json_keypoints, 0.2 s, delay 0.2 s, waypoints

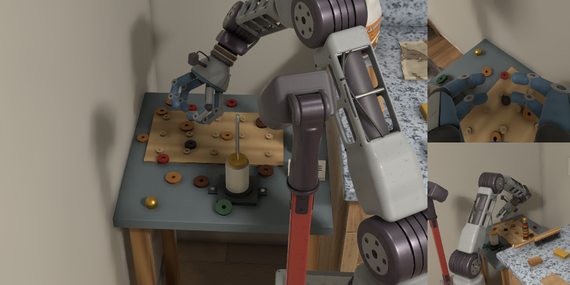R 735 435 116, -48 52 -71, 73 68 0, 39, tips 18 -28 131, 18 27 130, -18 27 130, -18 -27 130. Camera -563 249 1118, 77 7 -64, 8 -100 -2
{"arm": {"points": [793.0, 373.1, 201.0, 713.8, 415.0, 115.8, 757.1, 455.2, 115.9], "thumb": [18.5, -27.6, 130.7], "index": [18.4, 27.4, 130.4], "middle": [-18.4, 27.5, 130.5], "ring": [-18.4, -27.1, 130.5]}}

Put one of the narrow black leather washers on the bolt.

{"arm": {"points": [814.6, 389.0, 164.0, 730.4, 419.4, 78.8, 767.5, 465.2, 78.9], "index": [18.4, 27.5, 130.3], "middle": [-18.4, 27.6, 130.4], "ring": [-18.4, -27.7, 130.4]}}
